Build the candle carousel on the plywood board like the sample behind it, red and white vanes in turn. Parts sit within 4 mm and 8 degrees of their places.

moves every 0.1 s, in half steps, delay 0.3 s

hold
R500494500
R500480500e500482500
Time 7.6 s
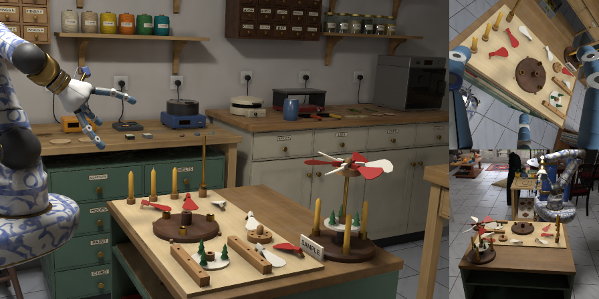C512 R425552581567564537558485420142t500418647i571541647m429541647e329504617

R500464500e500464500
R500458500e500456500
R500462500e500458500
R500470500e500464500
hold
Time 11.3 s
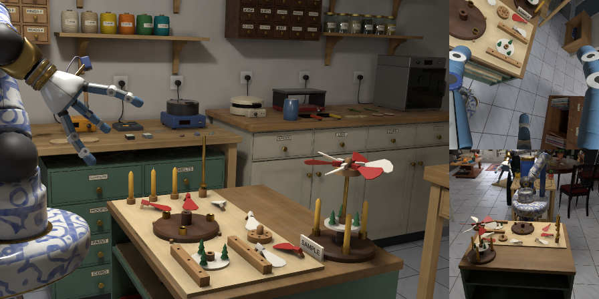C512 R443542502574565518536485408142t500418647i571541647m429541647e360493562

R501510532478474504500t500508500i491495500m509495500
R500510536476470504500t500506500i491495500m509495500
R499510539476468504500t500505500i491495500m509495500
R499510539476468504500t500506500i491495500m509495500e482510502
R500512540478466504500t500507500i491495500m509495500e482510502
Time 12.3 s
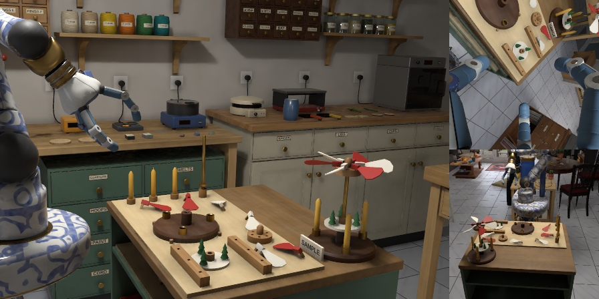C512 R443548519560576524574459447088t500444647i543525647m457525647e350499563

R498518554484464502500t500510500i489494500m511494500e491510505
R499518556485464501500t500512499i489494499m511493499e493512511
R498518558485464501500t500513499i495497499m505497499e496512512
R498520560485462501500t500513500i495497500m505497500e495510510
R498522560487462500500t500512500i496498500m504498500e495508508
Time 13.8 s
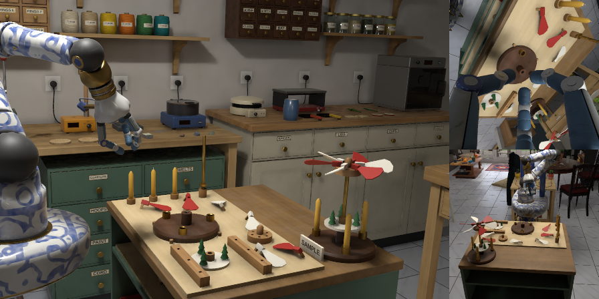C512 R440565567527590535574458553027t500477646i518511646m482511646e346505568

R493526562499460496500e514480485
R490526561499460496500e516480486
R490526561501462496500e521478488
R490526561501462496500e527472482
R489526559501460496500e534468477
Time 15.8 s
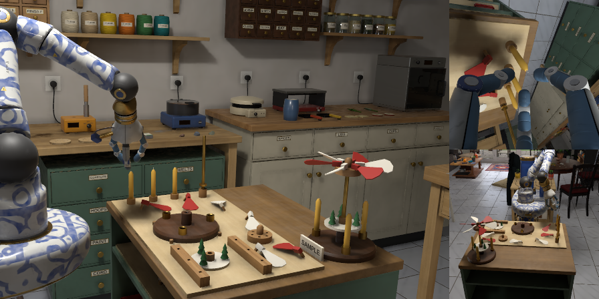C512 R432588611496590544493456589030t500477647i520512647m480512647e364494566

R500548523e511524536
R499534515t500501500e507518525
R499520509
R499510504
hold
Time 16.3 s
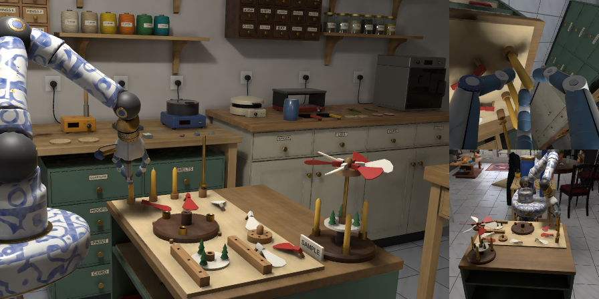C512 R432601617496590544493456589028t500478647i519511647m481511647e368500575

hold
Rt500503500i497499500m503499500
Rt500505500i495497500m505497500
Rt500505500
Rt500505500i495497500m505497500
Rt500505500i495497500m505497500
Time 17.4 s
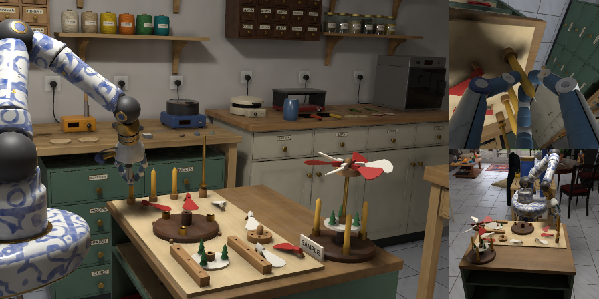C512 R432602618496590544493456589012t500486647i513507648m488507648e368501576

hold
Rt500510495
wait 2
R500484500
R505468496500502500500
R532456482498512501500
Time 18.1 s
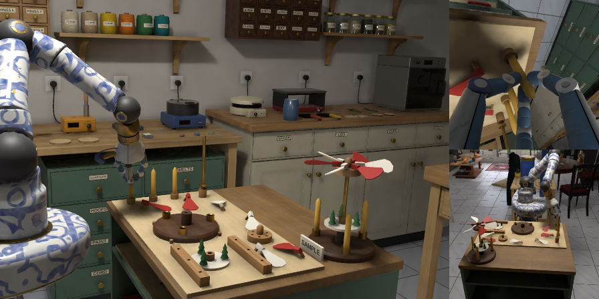C512 R432602618496590544493456589010t500487646i511506646m489506646e368501576

R564454466494524502500
R589462451492534503500m513494493
R598472441492538501500e537510521
R600482436492542501500e542516527
R599488433492544501500e546518526
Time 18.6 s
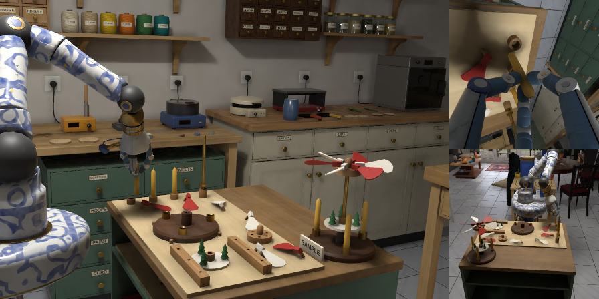C512 R439594614500591542501458591009t500487646i511506646m489506646e369498573

R598492429494544500500e551518524
R597492427495544498500e555518523
R598490429497542497500e557516518
R596490429499540496500e562518514
R590496431501538496500m514495493e564520511
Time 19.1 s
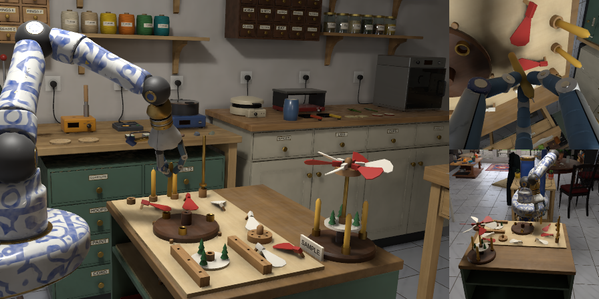C512 R469589594514593533540464585009t500487646i511506646m489506646e385503580

R578504440501534496500
R547516466499520496500
R517526488
R502518499499502498500
hold
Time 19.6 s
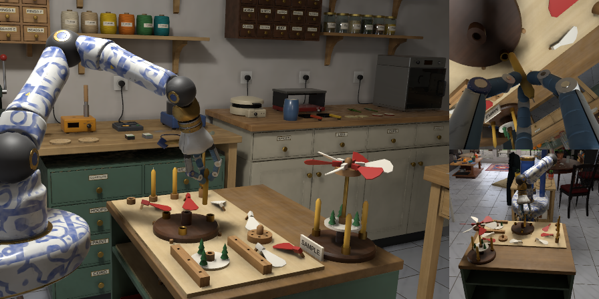C512 R492588576526593525565464567009t500487646i511506646m489506646e401507583

hold
hold
hold
hold
R499500498
R497504499502500499500
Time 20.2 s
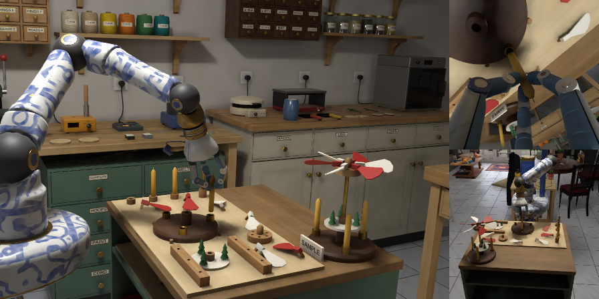C512 R493591576528593524566464566009t500487646i511506646m489506646e401508584

R497506499504500501500
R499508498
R499508496503500501500
R499510498
R499510498
R500510500
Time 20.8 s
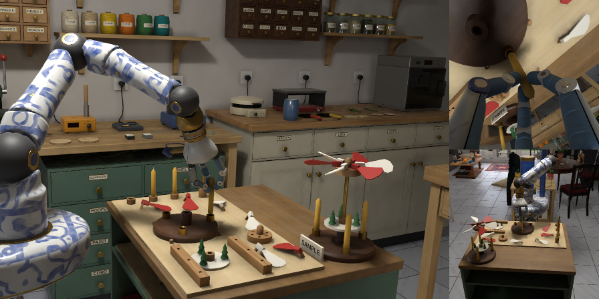C512 R492593576527593526566462565009t500487646i511506646m489506646e402508583

R500510500
R499510498
R500510500
R498512501
R498512501
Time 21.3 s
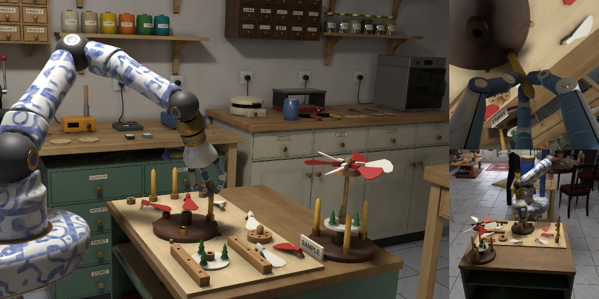C512 R492596575527593526566462565009t500488646i511507646m489506646e403509583

R500512500
R500510500
R500506500
R500506500
hold
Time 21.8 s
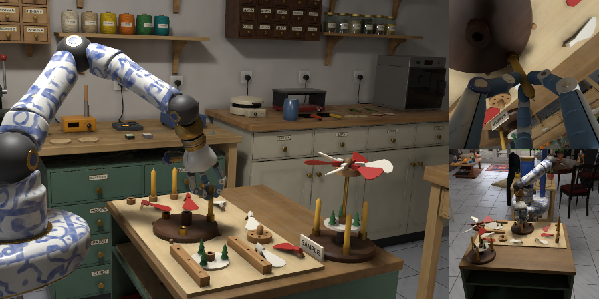C512 R492598575527593526566462565009t500488646i511507646m489507646e404509584

hold
R500500500
hold
hold
hold
R500500500
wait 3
Rt500508497i487492493
Rt500504498i494496497m507497497
Rt500500499i500501500m500500501
Rt500499500i501501500m499501500
Rt500499500i501501500m499501500
Rt500498500i501501500m498501499
Rt500496500i502501500m497501500
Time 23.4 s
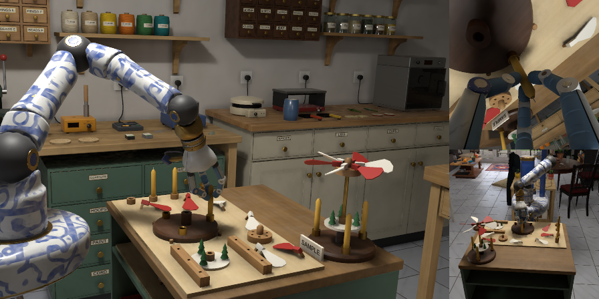C512 R492598575527593526566462565014t500486646i514508647m487508647e404509584

Rt500496500i503501500m497502500
Rt500497500
Rt500498501i502501500m498501500
Rt500498501
hold
Rm499500500
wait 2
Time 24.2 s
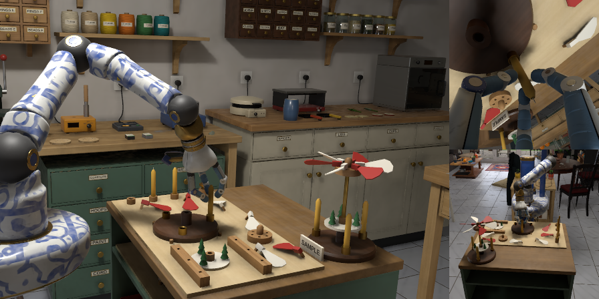C512 R492598575527593526566462565023t500481647i517510647m483510647e404509584

R496486495
R492470495t500499500i501501500m499500500
R490450508502498499500
R496436529t500497500i502501500m498501500
R505442568502498499500
R512458604502496499500t500498500i502501500m498501500e480518522
R501468621503496497500m499501500e475524526
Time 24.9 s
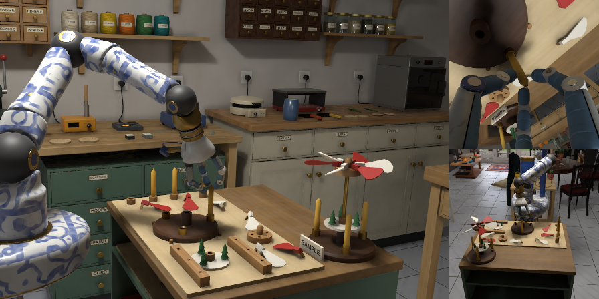C512 R491590576527592527565461565025t500480647i518510647m482510647e401506582

R481470624503494497500e463518522
R462468618505494496500e452514515
R452470615506496498500e449512512
R451472613506494498500e455514512
R459476610505494496500
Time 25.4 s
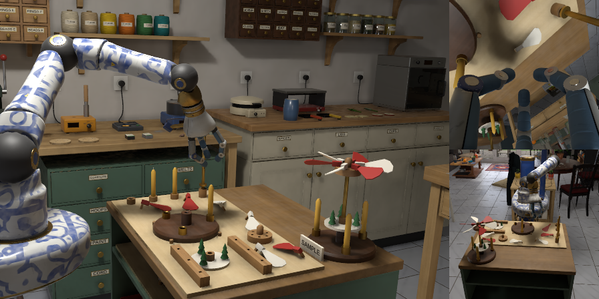C512 R489579605528592529562460567029t500477647i520511647m480511647e393509586

R477484591505494496500
R493492564506494498500
R501496532
R502498510
hold
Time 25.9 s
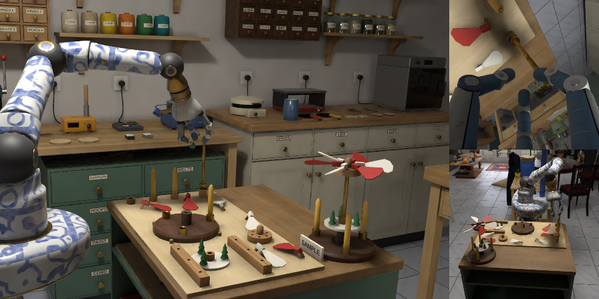C512 R480573634529589534558455568029t500477647i520512647m480511647e384514590

hold
hold
hold
R508520505
R517540513
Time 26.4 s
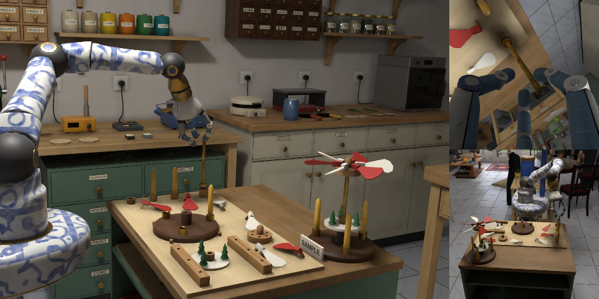C512 R480573635529589535557455568029t500477647i520512647m480511647e384514590

R521546516
R517542513t500501500m501500500
R513538512t500504498i495497498m505497498
R511532513t500501500i499499500m501499500
R505520509
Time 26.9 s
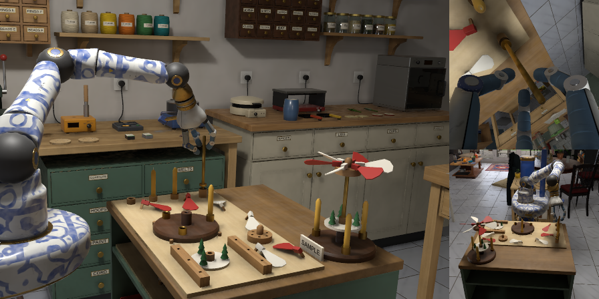C512 R484582638529589535557455568029t500477647i520512647m481511647e388519593

hold
hold
Rt500503500i498499500m502499500
Rt500505500i496498500m504498500
Rt500505500i496498500m504498500
Rt500505500i496498500m504498500
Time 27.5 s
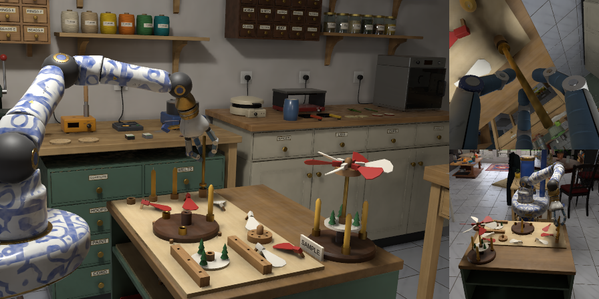C512 R485587640529589535557455568026t500479647i518510646m482510647e390521595

Rt500505500i496498500m504498500
Rt500505500i496498500m504497500
Rt500505500i496497500m504497500
Rt500505500i496497500m505497500
Rt500501499i499499499m502499499
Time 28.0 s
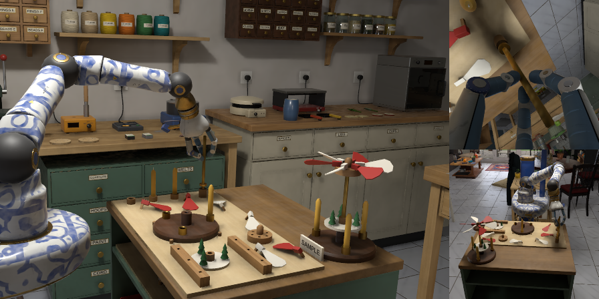C512 R485587640529589535557455568012t500487647i513508647m487507647e390521595

Rt500506496i492496495m508496495
Rt500511493i485492490m514492490
Rt500514492i481490488m518490488
Rt500512494m517491489
hold
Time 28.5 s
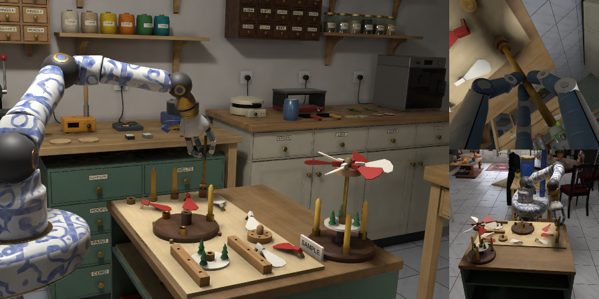C512 R485587640529589535557455568006t500490646i511506647m490505646e390521595

Rm517492489
Ri482491489
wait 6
R500480500
R500462494
R496448472500502500500m518493489
R494444443498504501500
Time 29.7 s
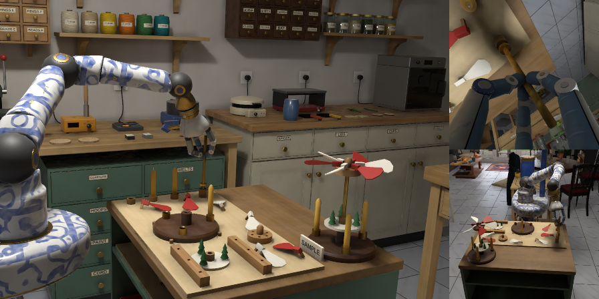C512 R485587640529589535557455568004t500492645i511506646m491505646e390521594

R490454412497506503500e479462476
R487470388496508506500
R486480378495510504500i481492488
R486482373495510504500
R485482376494508506500e487466469
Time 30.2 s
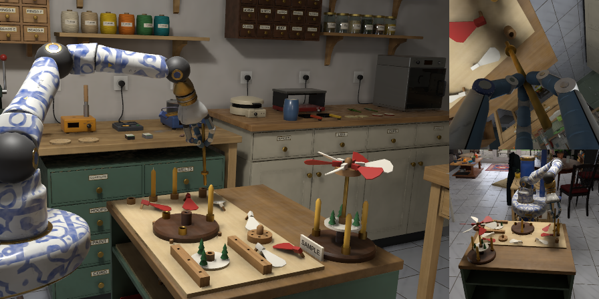C512 R484574626529590533560456567004t500492645i511506646m491505646e385512588

R485484376494508506500e492470471
R487482375493510505500e494472470
R485482376495510504500e497472469
R486488379495510504500e503476473
R489498391495508504500e507482478
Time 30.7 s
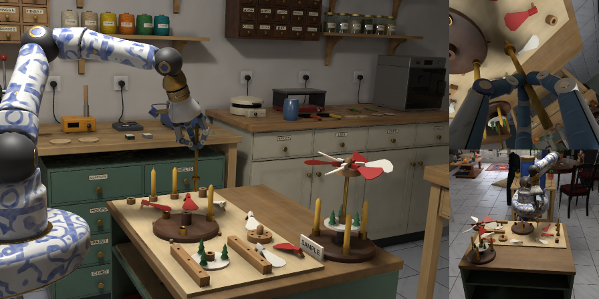C512 R480569592528592528567461563004t500492645i510506646m491505646e381502579

R493514432495506504500
R498526475t500509495m519494489
R501520496
hold
hold
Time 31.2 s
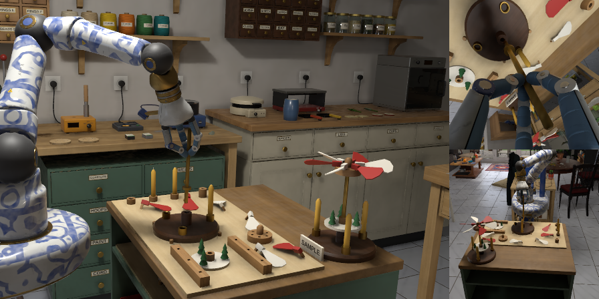C512 R477569568527593524572464559004t500492645i510506646m491505646e383497574

hold
hold
R498500501499500498500
R498504501
R498506501501500497500
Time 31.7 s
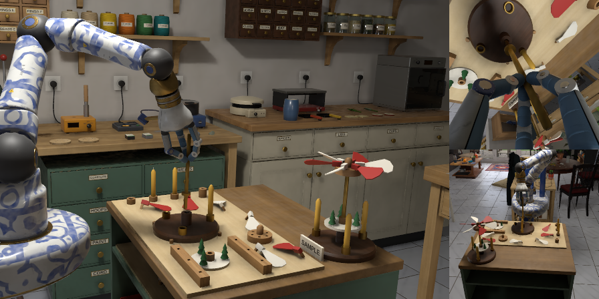C512 R477571567527594523572465559004t500492645i510506646m491505646e383498575

R497508499502500495500
R497508499
R498508501501500497500
R500510500
R500510500
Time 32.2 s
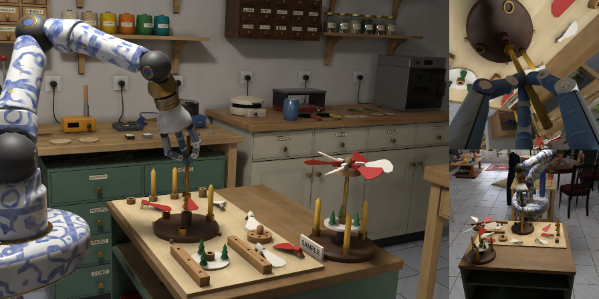C512 R476573568529593524571462559004t500492645i510506646m491505646e381498574

R500510500
R500510500
R499508498t500508496i480493488m520494488
R499508498
R500510500
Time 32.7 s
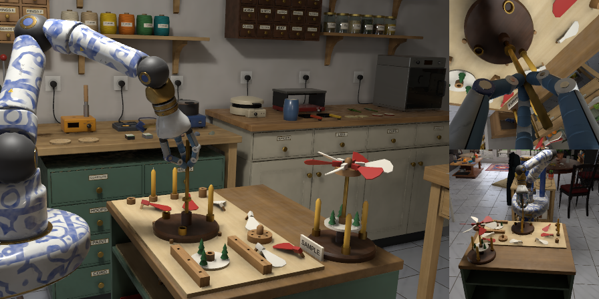C512 R476576568530592524571462559004t500492645i510506646m491505646e382497574

R500510500
R500508500e503504508
R499508498
R500510500
R500510500
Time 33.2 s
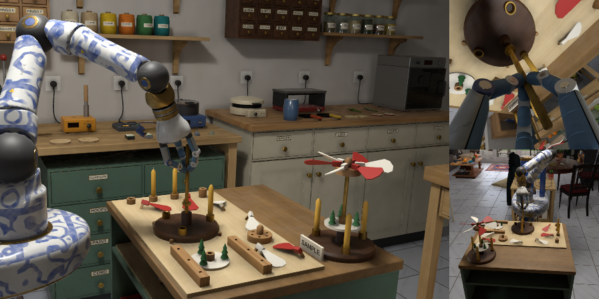C512 R476578568530592524571462559004t500492645i510506646m491505646e383498575

R498508501
R498508501
R499506498
R501504497
R500502500
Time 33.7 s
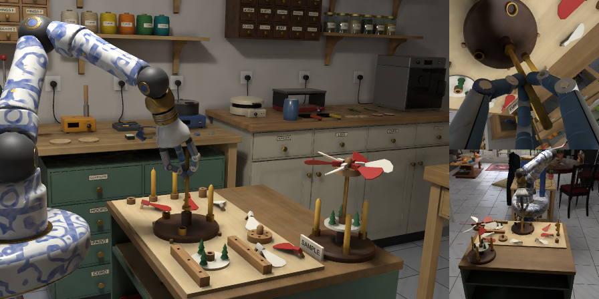C512 R476581568530592524571462559004t500492645i510506646m491505646e383498575

hold
hold
hold
Rt500504498i489496494m510497495
Rt500499500i499500500m501500500
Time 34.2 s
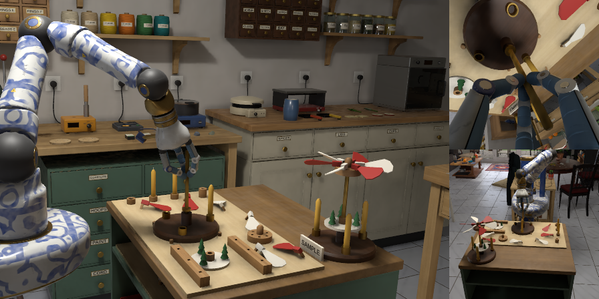C512 R476582568530592524571462559007t500491646i512507647m489506647e384498575

Ri501500500m499500500
Rt500498500i501500500m499501500
Rt500498500i501501499m499501499
Rt500497500i502501499m498501499
Rt500494501i504503500m495503500
Rt500494501i504502501
Rt500495501i501500501m497502501
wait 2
Rt500499500
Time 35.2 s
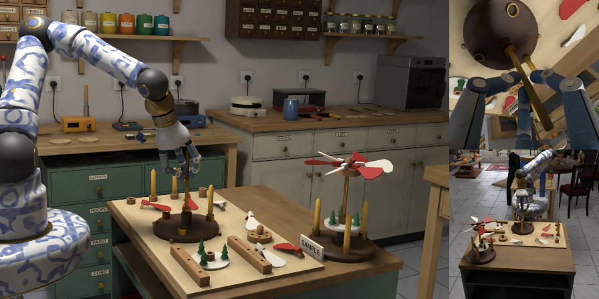C512 R476582568530592524571462559019t500484646i516510647m485509646e384498575

hold
hold
hold
hold
hold
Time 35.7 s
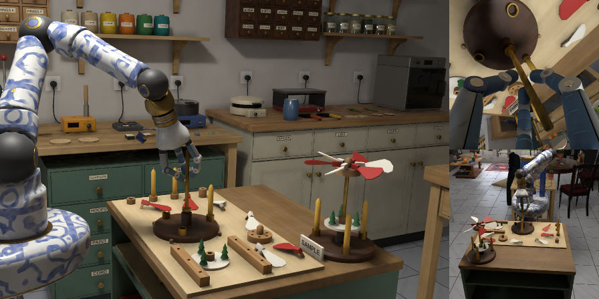C512 R476582568530592524571462559020t500482647i515509647m484509647e384498575

hold
hold
hold
hold
hold
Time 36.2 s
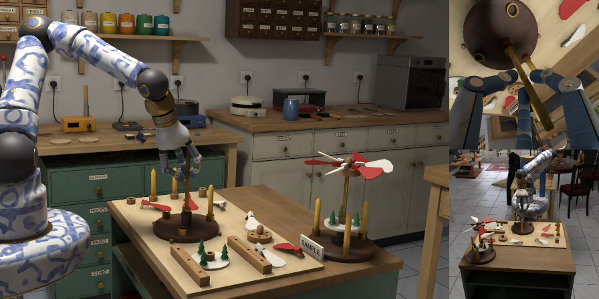C512 R476582568530592524571462559020t500482647i515509647m484509647e384498575

hold
hold
hold
R494484494
R488464490
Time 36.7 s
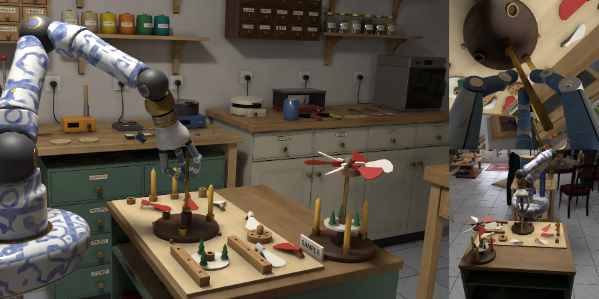C512 R476582568530592524571462559020t500482647i515509647m484509647e384498575

R481440483e468498493
R480434473496496499500t500498500i502501500m499500500e471500496
R499476451477486502500e503500501
R524534430460476502500e542506510
R540574422452472502500e568516522
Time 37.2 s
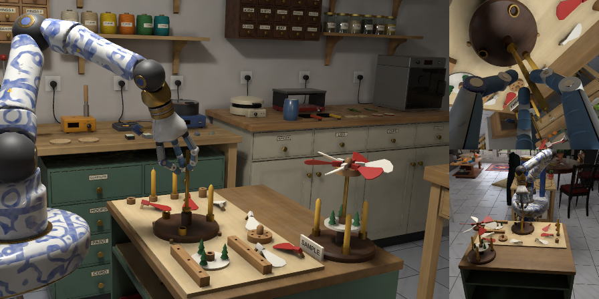C512 R473573565530592524571462559020t500482647i515509647m484509647e378497574

R544588422448470504500e577528532
R545594424450468508500e586542537
R544592427450470509500
R536574440460476508500
R524552460472484506500
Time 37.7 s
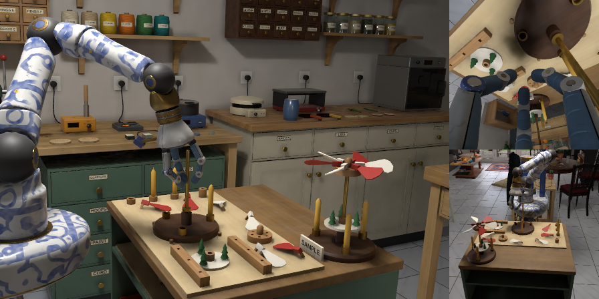C512 R480586545525597494554491583023t500480647i517510647m483509647e395502579

R511528477486492503500
R504510492494496500500
hold
R500500500
hold
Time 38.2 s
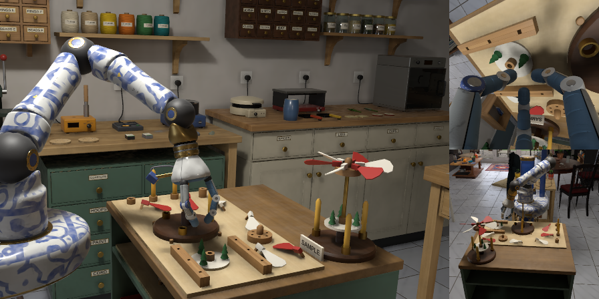C512 R487600533521594473540517590023t500480647i517510647m483509647e406511584

hold
R503528490500502500500
R506556481t500501499i498499499m501500499
R509564478t500501500i499499500m501500500
R508552482t500501500
R505528492
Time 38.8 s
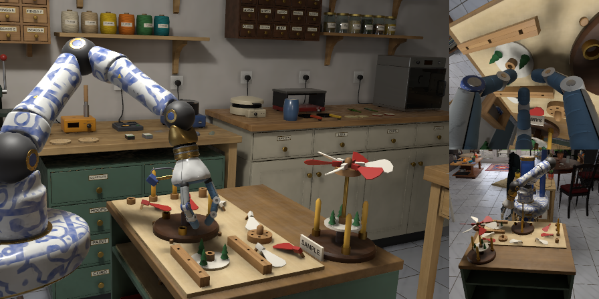C512 R487605532521594472540517590023t500480647i517510647m483509647e410512584

R503510497
R500500500
Rt500502500i497498500m503498500
Rt500505500i495497500m505497500
Ri495497500
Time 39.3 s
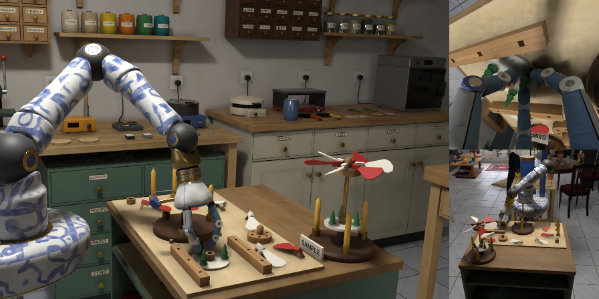C512 R489614528521594472540517590021t500481646i516509647m484509647e416514583

Rt500505500i494497499m505497499
Rt500505500i494497499m505497500
Rt500505500i499500499m501500500
Rt500502498i496498497m504498497
Rt500505496i492495495m509495494
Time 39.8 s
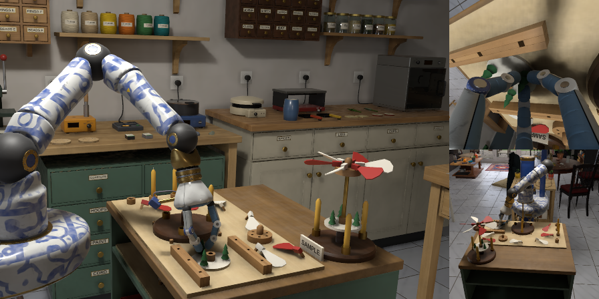C512 R489614528521594473540517590010t500487647i511506647m489506647e416514583

Rt500508495i489493493m512492492
Rt500508496i489494495m511493494
Ri490495495
hold
hold
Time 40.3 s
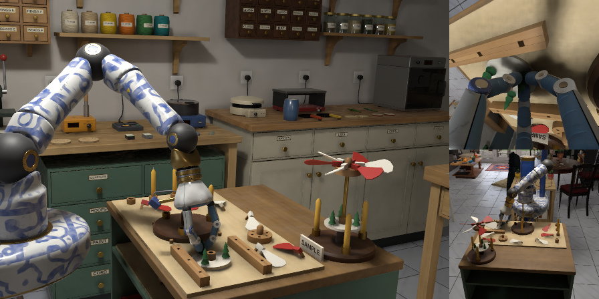C512 R489614528521594473540517590006t500488646i509504646m490506646e416514583

hold
hold
R502502499
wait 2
R500486500
R498462501500496500500e481488500
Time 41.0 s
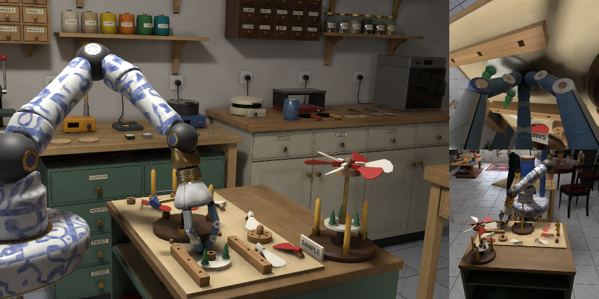C512 R489614528521594473540517590006t500488646i509504646m490506646e416514583

R495426508502476506500i491497495m511493493e464460481
R489396517504456511500e448432457
R485384523504444511500e439422443
R483382530503438509500e435426438
R481384541503438509500
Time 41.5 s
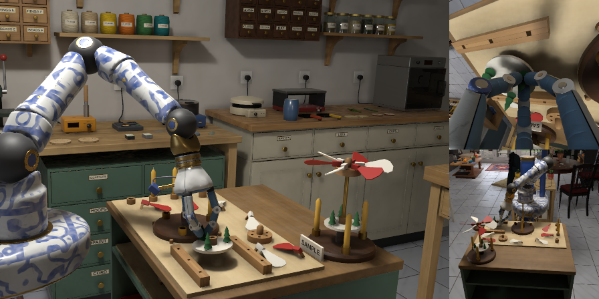C512 R488599531521595478524517596006t500488646i508504646m490506646e408505578

R479388548503440508500
R477390555502440506500e440456439
R473396561504438505500e446466443
R465408568505436502500e448472444
R457426571504436501500i492498496e449480452
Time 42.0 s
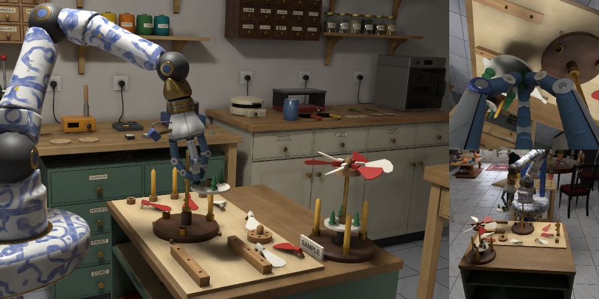C512 R482569543522597493468514594006t500488646i508504646m490506646e391489562

R447458572503436497500e447488464
R444488569503442497500e447494477
R461512546503464497500
R485524518502486499500
R499520503
